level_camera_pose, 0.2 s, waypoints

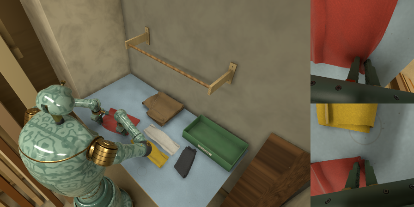R -257 1145 836, 1 100 0, -46 0 -89, 13. L -466 1145 952, 0 100 1, -46 1 -89, 14. Base. Camera 1158, -2 70 71, 100 2 0
R436786459501600500454500411013 L384786488500600501454501411014 B500500500

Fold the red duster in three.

R436787460500600500454500411011 L384787489499600501454500411011
